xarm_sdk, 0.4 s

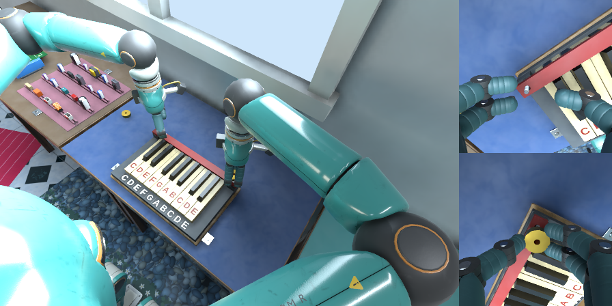R 467 -129 92, -2 -1 -100, -87 -49 2, 18, tips 0 -18 145, 12 17 146, -12 17 146. L 468 118 87, 5 -1 -100, -61 -79 -2, 35, tips 0 27 129, 12 -25 131, -12 -25 131. Base. Camera 188 -275 619, 50 29 -82, 59 -81 7
right.set_servo_cartesian([467.1, -129.1, 92.1, 178.8, -0.3, -60.5])
right.set_gripper_position(120)
right.move_thumb(0.0, -18.1, 144.8)
right.move_index(11.5, 17.3, 146.4)
right.move_middle(-11.5, 16.5, 146.0)
left.set_servo_cartesian([468.3, 118.1, 86.7, -178.9, -2.5, -37.5])
left.set_gripper_position(235)
left.move_thumb(0.0, 27.0, 129.3)
left.move_index(11.5, -25.0, 130.6)
left.move_middle(-11.5, -25.0, 130.6)
base.move(0.0, 0.0, 0.0)

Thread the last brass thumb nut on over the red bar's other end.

right.set_servo_cartesian([467.3, -129.1, 91.9, 178.7, -0.2, -60.5])
right.set_gripper_position(16)
right.move_thumb(0.0, -5.4, 139.8)
right.move_index(11.5, 4.6, 141.9)
right.move_middle(-11.5, 8.8, 143.3)
left.set_servo_cartesian([470.0, 186.1, 81.9, -179.1, -1.6, 11.2])
left.move_thumb(0.0, 26.9, 129.4)
left.move_index(11.5, -25.2, 130.5)
left.move_middle(-11.5, -25.2, 130.5)
